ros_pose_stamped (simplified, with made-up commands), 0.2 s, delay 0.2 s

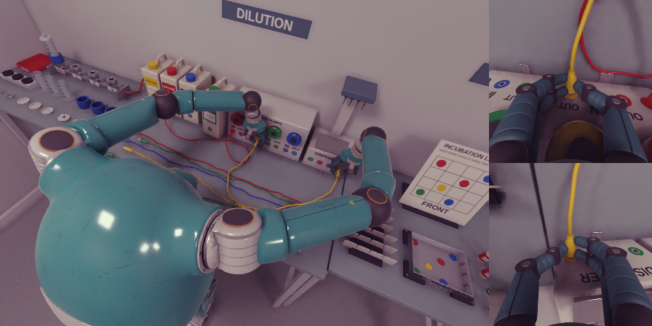R 574 -459 55, 13 11 -98, -5 99 11, 7, tips 0 -12 144, 12 13 146, -12 12 146. L 572 -94 54, 19 -13 -97, 1 99 -14, 6, tips 0 13 144, 12 -12 146, -12 -10 147. Base. Camera -150 -293 784, 61 21 -76, 41 -91 8
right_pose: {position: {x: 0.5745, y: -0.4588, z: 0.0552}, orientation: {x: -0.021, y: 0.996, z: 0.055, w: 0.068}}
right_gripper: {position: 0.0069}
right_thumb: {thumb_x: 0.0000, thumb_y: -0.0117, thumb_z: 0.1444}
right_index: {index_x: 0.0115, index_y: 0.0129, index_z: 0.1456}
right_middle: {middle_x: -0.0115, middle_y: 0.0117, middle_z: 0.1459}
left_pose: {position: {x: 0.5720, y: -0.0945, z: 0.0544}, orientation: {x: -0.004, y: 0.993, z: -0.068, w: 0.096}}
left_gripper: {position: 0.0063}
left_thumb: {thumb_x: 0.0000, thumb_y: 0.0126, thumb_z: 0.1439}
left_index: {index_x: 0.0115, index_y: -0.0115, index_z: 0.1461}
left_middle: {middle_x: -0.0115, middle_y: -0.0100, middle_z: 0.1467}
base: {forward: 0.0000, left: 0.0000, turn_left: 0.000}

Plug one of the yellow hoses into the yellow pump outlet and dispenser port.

right_pose: {position: {x: 0.5729, y: -0.4589, z: 0.0542}, orientation: {x: -0.022, y: 0.995, z: 0.058, w: 0.077}}
right_gripper: {position: 0.0113}
right_thumb: {thumb_x: 0.0000, thumb_y: -0.0143, thumb_z: 0.1446}
right_index: {index_x: 0.0115, index_y: 0.0158, index_z: 0.1458}
right_middle: {middle_x: -0.0115, middle_y: 0.0146, middle_z: 0.1460}
left_pose: {position: {x: 0.5708, y: -0.0945, z: 0.0539}, orientation: {x: -0.008, y: 0.992, z: -0.067, w: 0.102}}
left_gripper: {position: 0.0090}
left_thumb: {thumb_x: 0.0000, thumb_y: 0.0146, thumb_z: 0.1441}
left_index: {index_x: 0.0115, index_y: -0.0139, index_z: 0.1463}
left_middle: {middle_x: -0.0115, middle_y: -0.0121, middle_z: 0.1470}
base: {forward: 0.0005, left: 0.0000, turn_left: 0.001}
